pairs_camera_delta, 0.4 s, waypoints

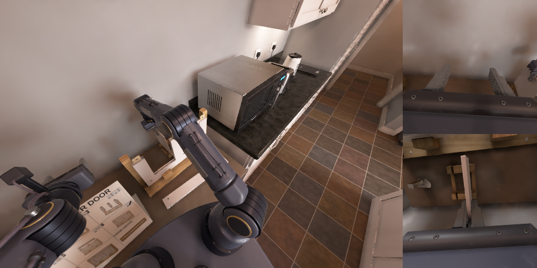R -262 -7 814, 5 62 78, -72 57 -40, 5. L -393 109 394, -63 -23 74, 72 -52 45, 73. Base. Head -29 49. Camera 1598, 0 -66 -75

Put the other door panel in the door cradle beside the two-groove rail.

R: position x=+6 y=-66 z=-110 rotation rx=-2.1 ry=-17.0 rz=-19.4 grip=-5 | L: position x=+0 y=+0 z=+0 | base forward=+0 left=+0 turn_left=+0.0 | head pan=+0.0 tilt=-0.1
